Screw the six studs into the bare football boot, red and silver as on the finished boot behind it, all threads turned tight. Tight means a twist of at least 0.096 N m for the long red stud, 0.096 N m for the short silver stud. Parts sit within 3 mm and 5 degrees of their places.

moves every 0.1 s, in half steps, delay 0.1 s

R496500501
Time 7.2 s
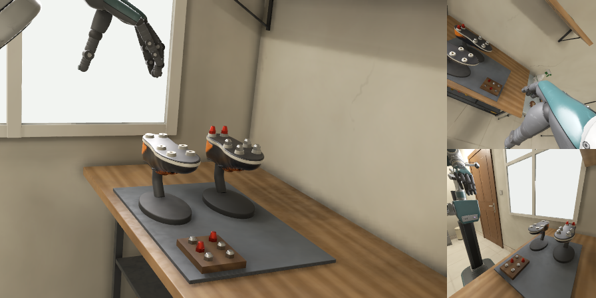C514 R463528483500600499594500535096t515488623i521606624m504606625r487607622l472604602e442504396

B502502502
B506508506
B511517513
R500500508 B517527520
B523535527
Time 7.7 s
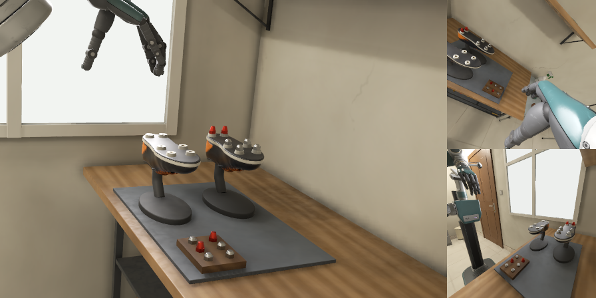C514 R463528490500600500593500537096t515488623i521606624m504606625r487607622l472604602e444504401

B527542531
B531547536
B533552539
B536556542
B537559544
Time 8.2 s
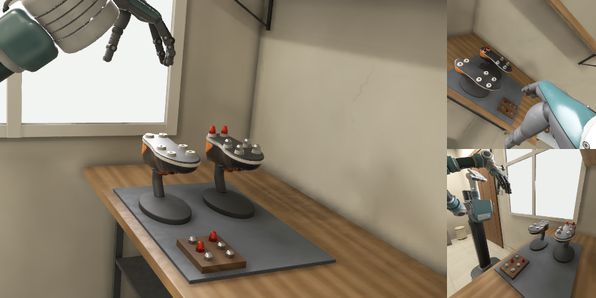C514 R462528533500600499588500548096t515488623i521606624m504606625r487607622l472604602e453504439

B537560545
B537560545
B536558544
B535554542
B532550538
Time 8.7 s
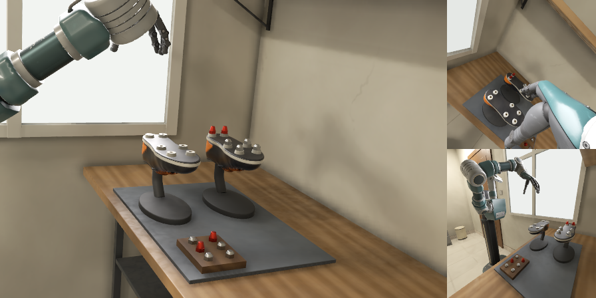C514 R452528587500600499579500562096t515488623i521606624m504606625r487607622l472604602e459504492

B529545534
B525538529
B520531524
B515523517
B509514511
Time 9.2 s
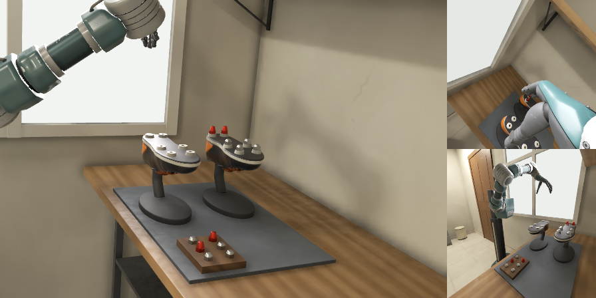C514 R441528622500600499571500570096t515488623i521606624m504606625r487607622l472604602e458504531

B504505504
hold
hold
hold
hold
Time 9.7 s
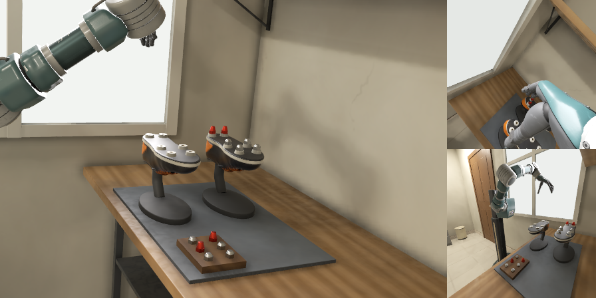C514 R440528625500600499570500571096t515488623i521606624m504606625r487607622l472604602e458504537

hold
hold
hold
hold
R496500501
hold
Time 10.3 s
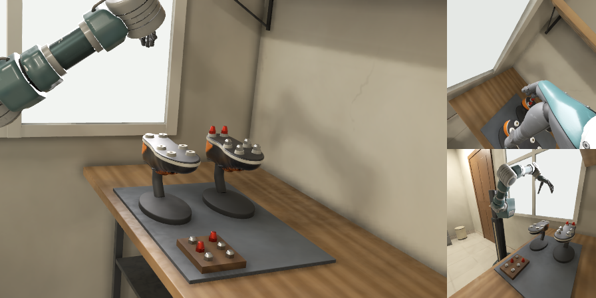C514 R440528625500600499570500571096t515488623i521606624m504606625r487607622l472604602e458504537

Re504496499
Re506492499
Re507488497
R498502498e510486498
Re510484498
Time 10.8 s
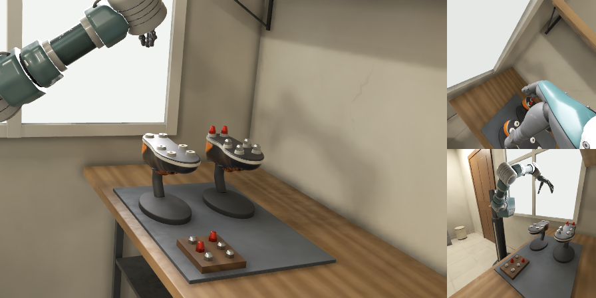C514 R439528626500600499570500571096t515488623i521606624m504606625r487607622l472604602e458502537

Re510482498
Re510480498
Re512476498
Re512476500
Re512476500
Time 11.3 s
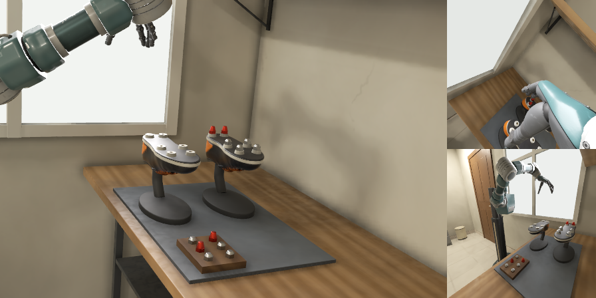C514 R440528626500600499570500571096t515488623i521606624m504606625r487607622l472604602e461497537

R496502501e510476500
Re510476500
Re510476500
Re510476500
Re510476500
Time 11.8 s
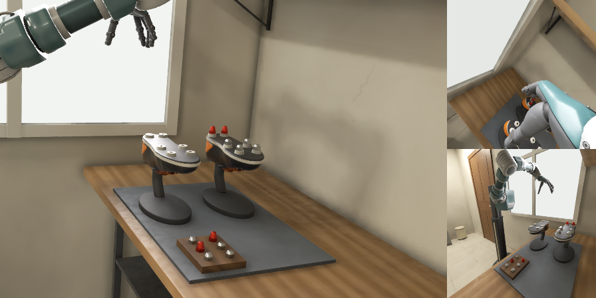C514 R439529626500600499570500571096t515488623i521606624m504606625r487607622l472604602e463490537

Re510476500
Re511476502
Re511474502
Re509474502
R496498499e509476502
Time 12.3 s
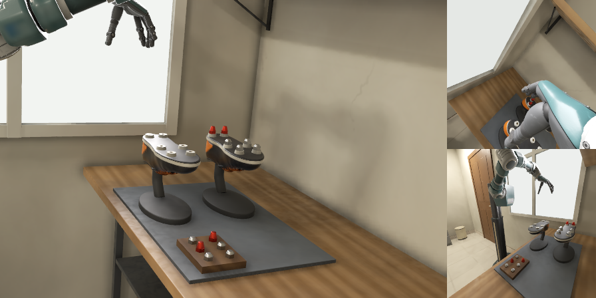C514 R440529626500600499570500571096t515488623i521606624m504606625r487607622l472604602e466483538

Re509480502
Re507484503
Re504488501
hold
Re502494500
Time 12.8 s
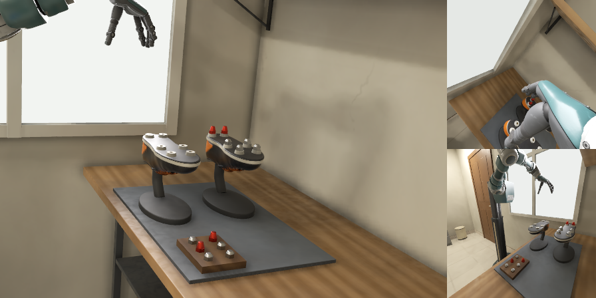C514 R439529626500600499570500571096t515488623i521606624m504606625r487607622l472604602e467478539

hold
hold
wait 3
Rr500498500
Ri501500500m501500500r500475500l501490505
Ri502500500m502500500r501445484l504460505
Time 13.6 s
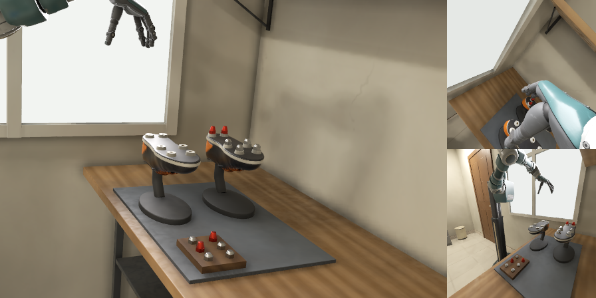C514 R440529626500600499570500571096t515488623i521606624m504606625r487606622l472604602e467477539

Ri502500500r502441458l507438483
Rr502463446l506449456
Rr501488463l503476456
Rr501499485l500498474
Rr500501497l500500494
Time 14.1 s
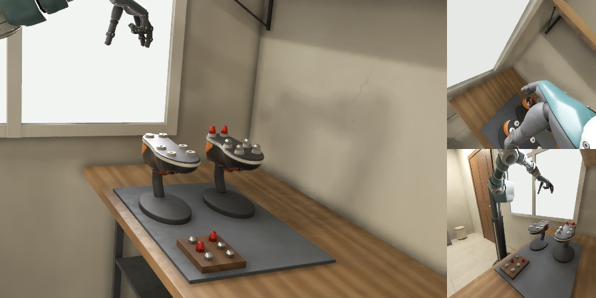C514 R440528626500600499570500571096t515488623i523606624m506606625r489540570l479538569e467477539

R498500498500502500500t500503501i500494501m500497500r500500498l500501497
R506504489500508500500t500509501i500488501m500491500r500500499
R516510477500520500500t500511501i501486501m500488500
R534520455500536500500t500511500i501488500m500488500
R549530438500552500500t500511500i500489500m500488500
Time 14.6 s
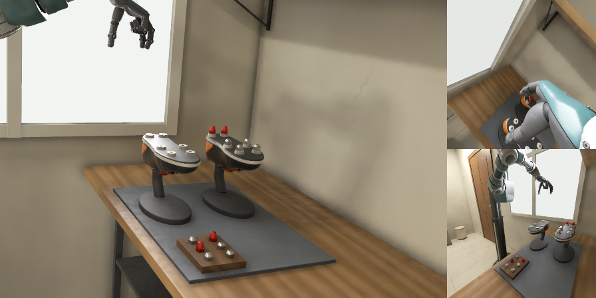C514 R441530623500600499575500566085t515496624i523594626m506598625r490540566l478539560e468477537

R562540421500566500500t500512500i500489500m500488500
R569544413500574500500t500514500i500489500m500488500
R572546409500576500500t500512500i500488500m501488500e511520453
R572546409498576500500t500511500i500490500m501488500
R574544408498576498500t500510500i500494500m500495500
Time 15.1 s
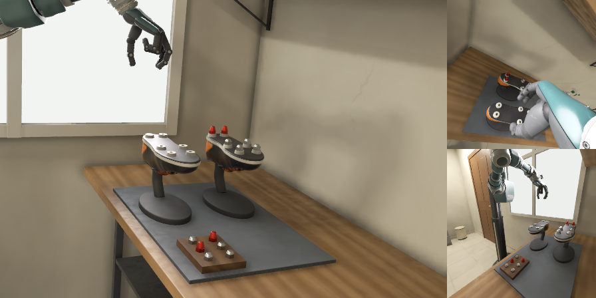C514 R458540603499600501599501514048t515515624i524576626m506579625r490540566l478539560e471482526

R574546408498576498500t500502500i500497500m500495500e503514453
R574546408498578498500t500503500m500497500e501510451
R572542409500578498500i500498499m500498499l501500499e503522451
R572544407500576500500t500510498i499495499m500496499r500500498l501500498e503536451
R574546408500576500500t500502500i500499500m500499500r500500499l501500500
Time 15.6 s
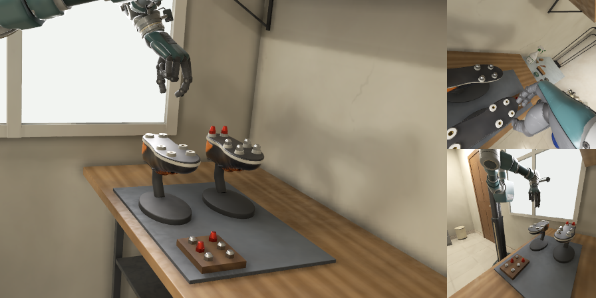C514 R477552579500600500585501447032t515523624i524569625m507570625r490540566l478539560e472487514

R572546409498576500500t500506499i500498500m500496500r500500499l500500499
R570548411498576498500t500497501i500503501m500501501r500500501l500500501
R567558416500580498500
R562572421500582500500
R552586433500582500500i500501500e507536505
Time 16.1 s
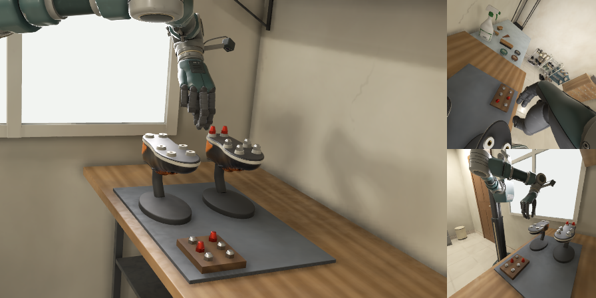C514 R497565555500600500530501405028t515526624i523568626m506569625r490540566l479539560e472497502

R542600445500582498500e510542519
R531610459500580498500e512552530
R522616467500578500500
R517616474500576500500
R516612477500570498500
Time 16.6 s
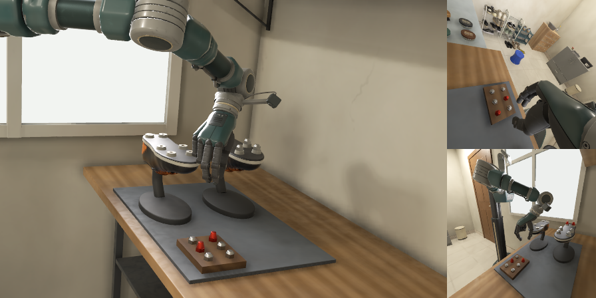C514 R508596541499600500451499413030t515525625i523569626m506569626r490540566l479539560e475513509

R511592482502556498500
R504568487502540498500
R495542495502520498500
R490524500
R490508502
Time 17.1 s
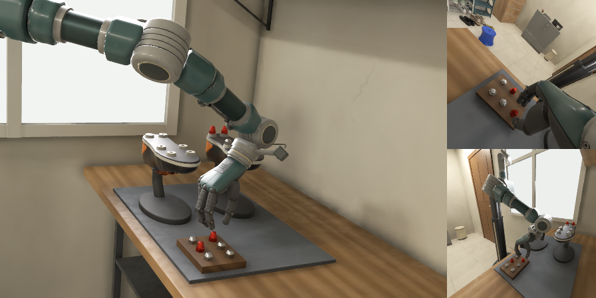C514 R510615537500600500422500437030t515525625i523569626m506569626r490540566l479539560e475523514

hold
hold
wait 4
R496496499
R494496499
hold
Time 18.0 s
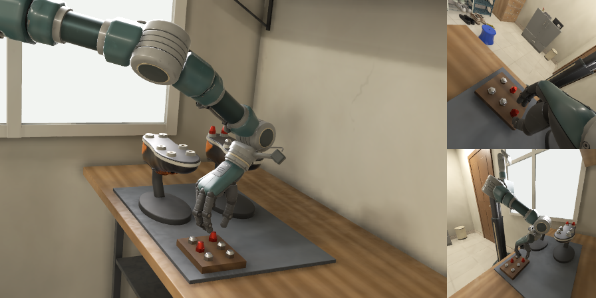C514 R509616537500600500422500437030t515525625i523569626m506569626r490540566l479539560e474523514

hold
R498500500
R498512500
R496526503
R493532503
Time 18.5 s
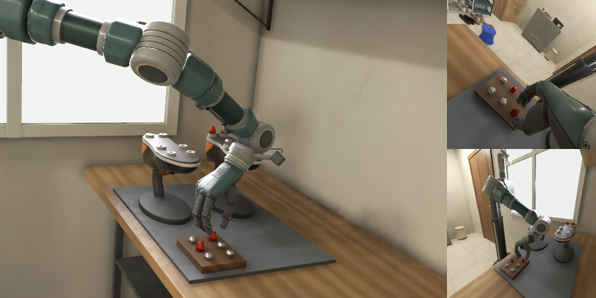C514 R509618537500600500422500437030t515525625i523569626m506569626r490540566l479539560e474524514

R488528502
R488520500500500500500
R490512500
R492508500
hold
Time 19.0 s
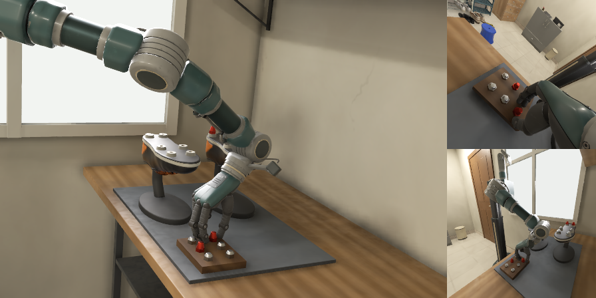C514 R508623538500600500422500437029t515524625i523568625m507568625r490540566l479539560e474527517

hold
Rm500502500
Rm500503500
R496506501t499500500i501502500
R498504500
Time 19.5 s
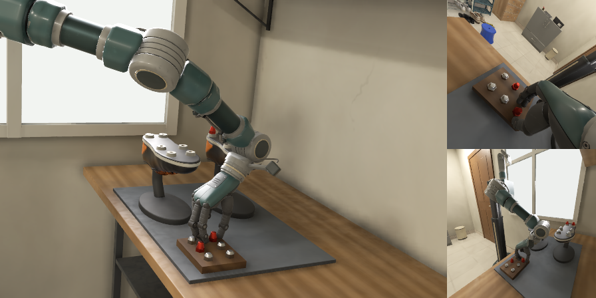C514 R508623538500600500422500437029t516524625i523568625m506568625r490540566l479539560e474527517

R500502500
R502500498t498500500m499502501
R502498498t498499500i500501500
hold
Ri499500500
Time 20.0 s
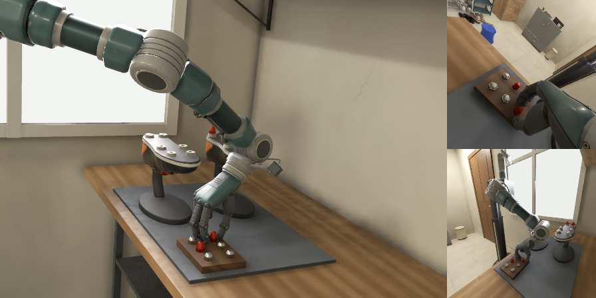C514 R509623538500600500422500437030t514525624i524570625m505571625r490540566l479539560e474528517

R498498498t501499500i500499500m501500501
Ri500499500
Rt501503500i500498500m501498500
Rt500505500i500496500m500494500
Ri500496500
Rt500504500i500495500m500494500
Rt500504500i500495500m500494500
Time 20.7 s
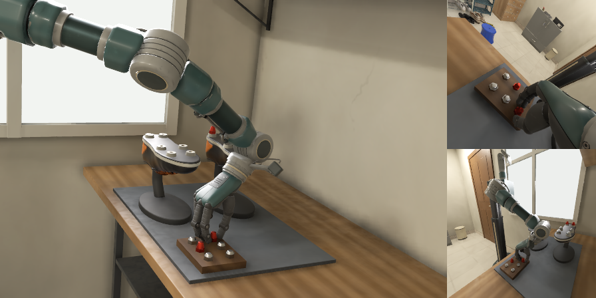C514 R509623537500600500422500437022t515529624i524566625m506565626r490540566l479539560e474527517

Rt500504500i500495500m500494500
Rt500504500i500495500m500494500
Rt500499500i500495500m500499500
Ri500497500m500500499
Rt500506498i499499499m500497498l500500499
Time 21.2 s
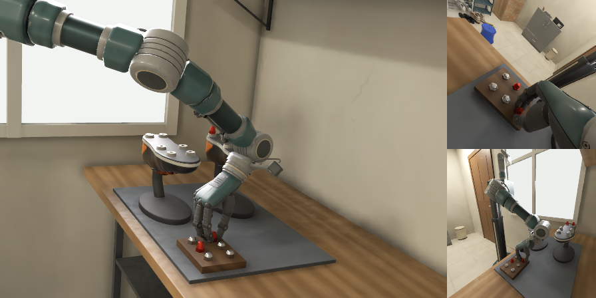C514 R509623537500600500422500437015t515530625i524559626m506560626r490540566l479539560e474527517

Rt501513497i499498499m500494498r500500497l500500497
Rt501509498i499499499m500496499l501500497
R496496501r500500497
R498488500i500497499r500500497l501501498
R498476500500496500500l500500498
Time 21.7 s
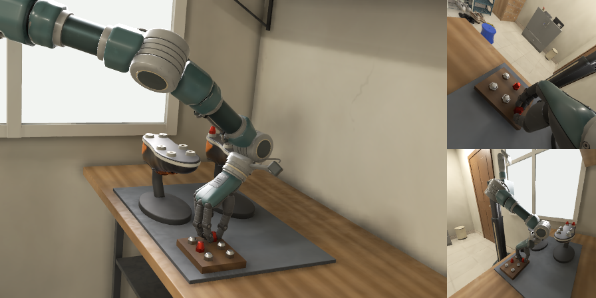C514 R509623538500600500422500437013t515532624i524560625m506559626r490540563l479539557e474527517

R496452501500486500500
R493430503500470500500i499497499r500501498l500501498
R486412513500442500500e503436471
R480406524500418500500i499496499m500496499r500501498l500501498
R475404531498408500500t500507498m500496498r500501498l500501498
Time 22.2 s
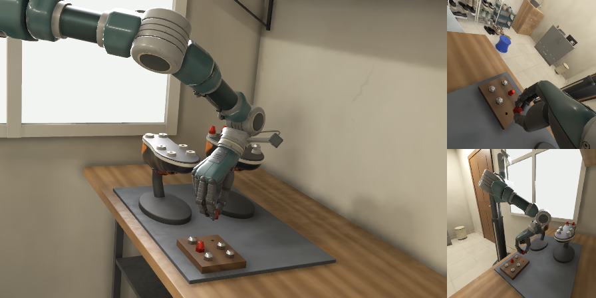C514 R507607540500600501446501416011t515533624i524560625m506558625r490541560l479541554e475518511

R475406531498406500500
R475408529500404500500r500501498l500501498
R475408531500404500500
R470416536500404500500r499501498e487466462
R466428545498406500500e487472466
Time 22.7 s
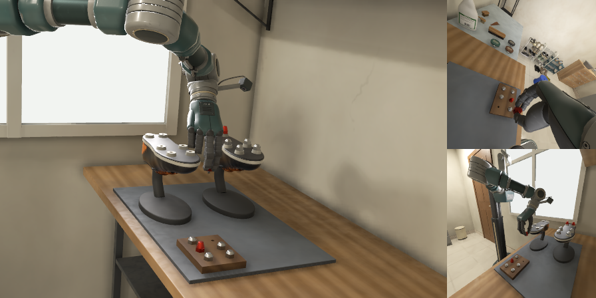C514 R502582548500600501529501404010t515533624i524559625m507558625r490542557l478542551e472504501

R458448555498404500500e489480476
R451466562500404500500e490488481
R445482572500404500500e495500485
R440492579500404500500e499512494
R438496581500404500500
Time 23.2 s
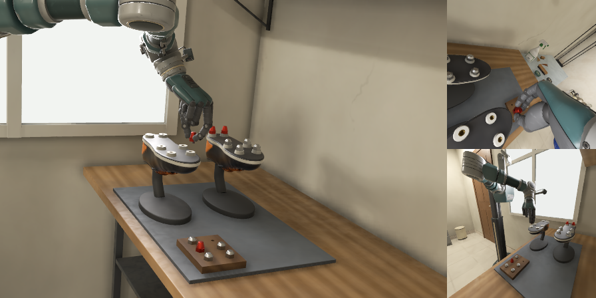C514 R490572564500600499592500461010t515533624i524559625m507558625r490543556l478542551e470500495

R438498581502406500500
R438498581502406502500
R438498581500404502500
R438498581500404500500e503494504
R438498581502404500500e503488516
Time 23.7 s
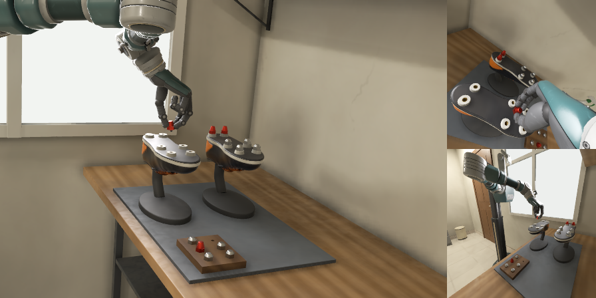C514 R475571585500600499589500545010t515533624i524559625m507558625r490543556l478542551e470501496

R440498581502406502500
R443498576502412502500
R457500563502428502500
R470504546502448502500
R487512527500472502500e506510519
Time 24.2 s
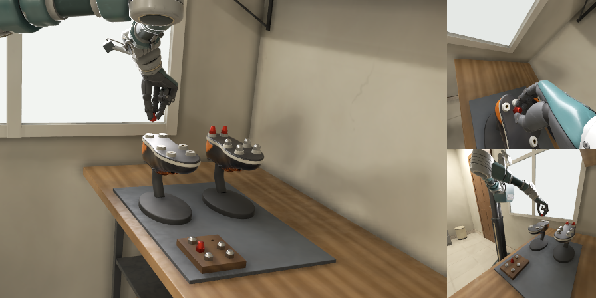C514 R462571604501600499533500594010t515533624i524559625m507558625r490543556l478542551e472497504

R498516513e505520505
R503510504
hold
hold
hold
hold
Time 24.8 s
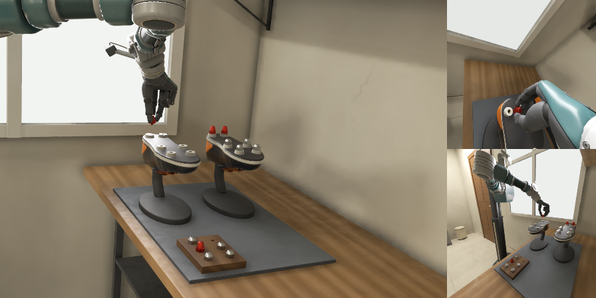C514 R462574606500600499526500597010t515533624i524559625m507558625r490543556l478542551e473499507

hold
hold
R498502500
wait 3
R493510503
R489522504
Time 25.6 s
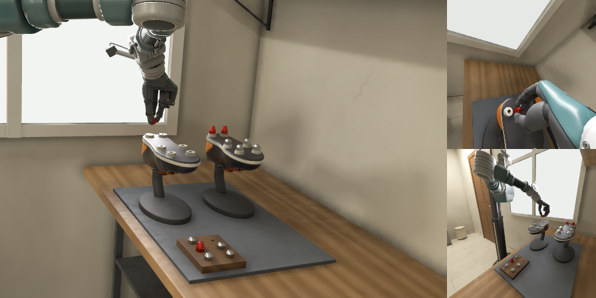C514 R462574606500600499526501596010t515533624i524559625m507558625r490543556l478542551e473499507

R489530504
R491532504
R494524501
R496512501
R496506499t502505499
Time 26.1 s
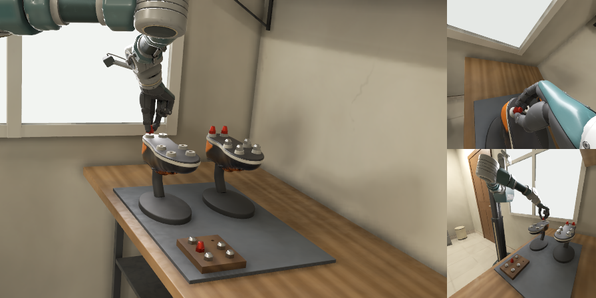C514 R461581608500600500526500596009t515534624i524559625m507558625r490543556l478542551e474503510

Rm499495498r500500501l501499501
hold
hold
R496506499500512500500
R496506499500528500500
R496508499500550500500m500497499r500500501l500500501
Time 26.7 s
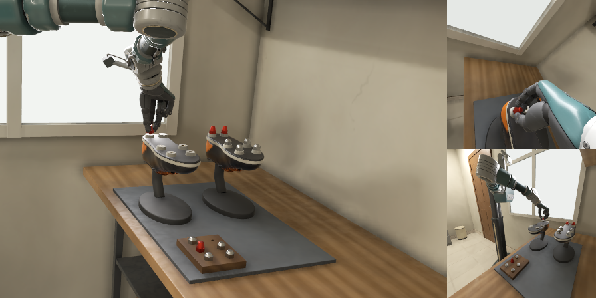C514 R461581608500600500529500596009t515534624i524559625m506557625r490542557l479541552e474503510

R496508499500570500500e506516540
R496508499498588500500e507514566
R496508501498602502500e505512589
R496508501500610500500
R496508499500610500500
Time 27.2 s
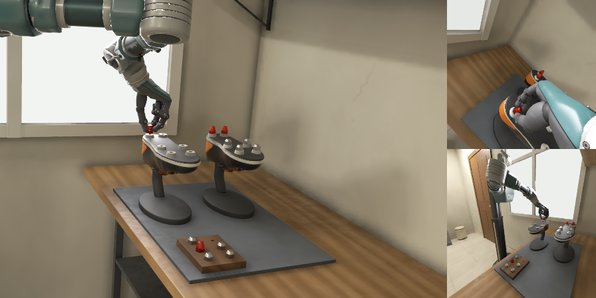C514 R461581608499600500581501558009t514534624i524558625m506557625r490542558l478541553e476506523

R496508499498610500500
R496508501498610500500
R496508501498610500500
R496508499498610500500
R498508498498610500500
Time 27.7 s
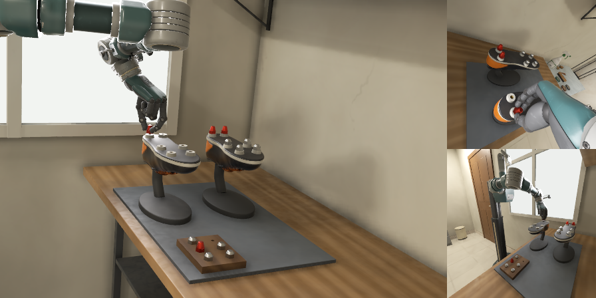C514 R461581607499600501593501464009t514534624i524558625m506558625r490542558l478541553e473513546

R498506498498610500500
R498506500498612500500
R498506500498612500500
R498506498500610500500
R498506498500610500500
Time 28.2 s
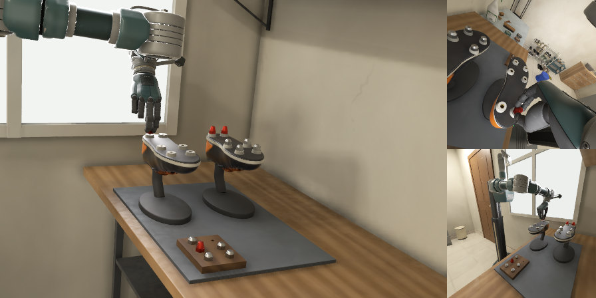C514 R461581608500600500522500402009t514534624i524558625m506558625r490542558l478541553e470518556

R498506498500610500500
R498506498500610500500e511442484
R498506498500610500500e515416475
R500506498500614500500
R500506498500612502500
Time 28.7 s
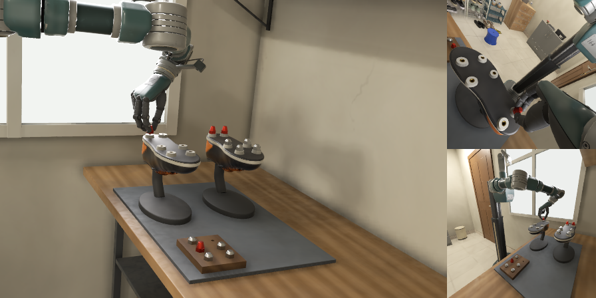C514 R460581608501600500432501427009t515534624i524559625m506557625r490542558l478541553e471512552

R499506496500610502500
R499506496500610502500e517500409
R497506496500612502500
R497506496500612502500
R497506496502608502500
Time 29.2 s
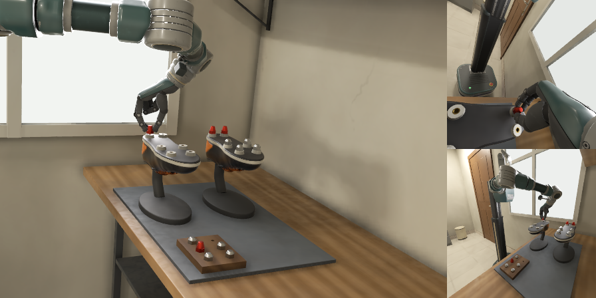C514 R461581608501600500402501517009t515534624i524559625m506557625r490542558l478541553e476511531

R497504496502594500500
R498504498500578502500
R498504498500558502500
R496504499500538500500
R496504499500520500500
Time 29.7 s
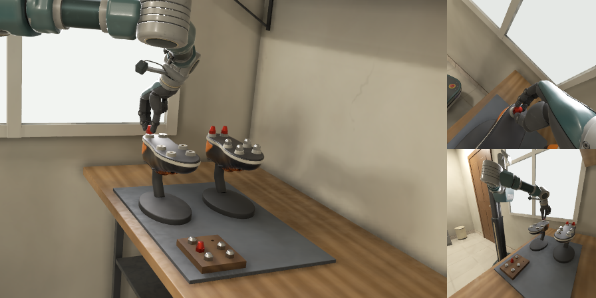C514 R461581608500600500442500581009t515534624i524559625m506557625r490542558l478541553e475507513

hold
hold
R496504499500496500500t501504499m500498499
R495504497500492500500t500501500i500499500m500499500
R496506499500480500500t500499500i500501500m500501500
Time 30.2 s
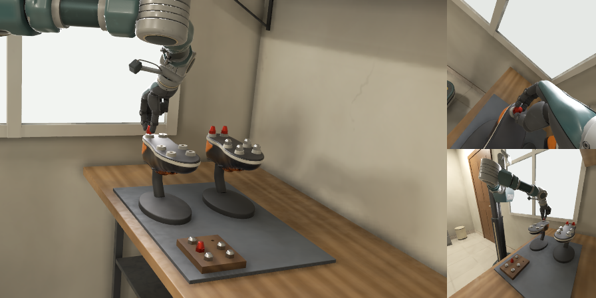C514 R461581608500600500448500586009t515534624i524559625m506557625r490542558l478541553e475506512

R496506499500466500500t500499500i500501500m500502500
R498506498498442500500t500498500i500502500m500503500e504512540
R497504496498418498500t500498500i500502500m500503500
R496500499500400498500t500494500i500505500m500508500r500500501l500500501
R494498499500390500500t500496500i499505499m500509500r500500502
